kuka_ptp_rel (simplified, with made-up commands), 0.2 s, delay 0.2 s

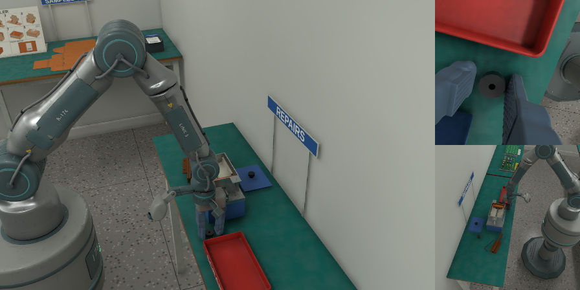R joints -2 41 118 -1 24 -97, 485 17 15, -5 -1 -100, -98 -17 5, 34. Torso joints 195. Base. Camera 438 -901 898, 9 84 -53, 99 -13 -3

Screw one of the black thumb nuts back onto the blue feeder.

PTP_REL {A1 0.00, A2 0.40, A3 -0.22, A4 -0.01, A5 -0.17, A6 0.01}
